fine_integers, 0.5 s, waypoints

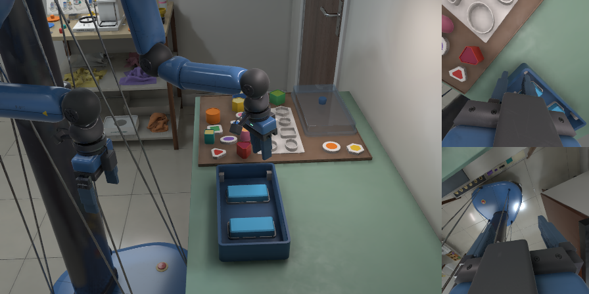R 150 -221 166, 0 0 -100, 0 -100 0, 94. L 468 115 95, 9 9 -99, 74 -67 1, 32. Base. Camera 607 -883 793, -21 80 -56, 97 23 -3
15040,-22067,16582,-31412,0,0,9400,46765,11508,9513,-28253,-12453,-1915,3221,0,0,0

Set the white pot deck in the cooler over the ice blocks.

15041,-22068,16581,-31418,1,3,9400,47242,31087,8889,-24880,-18771,-507,3220,-2,-4,0
